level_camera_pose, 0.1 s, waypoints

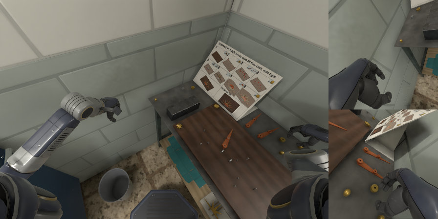R 649 624 284, -2 100 4, -37 -4 93, 29, tips 15 25 124, 24 69 125, 6 69 125, -10 40 66, -22 39 59. L -228 527 364, -1 100 0, -16 0 -99, 21, tips 15 -22 124, 15 -72 125, 7 -43 74, -10 -40 66, -21 -39 60. Base. Head 0 53. Camera 680, 0 80 60, 100 0 0
R662656321498600504463496593029t500500500i500500500m500500500r500500500l500500500 L443632341499600500484500401021t500500500i500500500m500500500r500500500l500500500 B500500500 E500500

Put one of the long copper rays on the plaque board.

R662656321498600504464496593028r500501499l500500499 Lt500499500i500501500l499499499 B498498532 E499499
